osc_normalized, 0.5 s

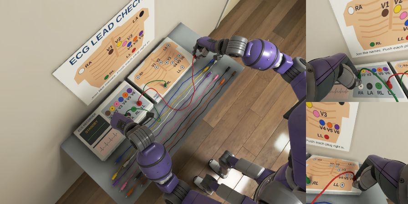R 585 -268 148, 15 28 -95, 95 -32 6, 1, tips 13 34 125, 16 56 126, 7 45 63, -10 44 56. L 630 176 163, 18 -27 -95, -93 -35 -8, 0, tips 14 -35 124, 16 -57 125, 7 -45 63, -10 -43 56. Base. Camera 401 243 1054, 20 -21 -96, -75 -66 -1

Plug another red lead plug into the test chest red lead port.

[0.149, 0.161, -0.146, 0.378, -0.059, -0.057, 1.00, 0.000, 0.000, 0.000, 0.000, 0.000, 0.000, 0.000, 0.000, 0.000, 0.000, 0.000, 0.000, 0.110, -0.302, -0.147, -0.363, -0.094, 0.015, 1.00, 0.002, -0.029, -0.013, 0.002, 0.021, -0.007, 0.000, 0.000, 0.000, 0.000, 0.000, 0.000, 0.000, 0.000, 0.000]
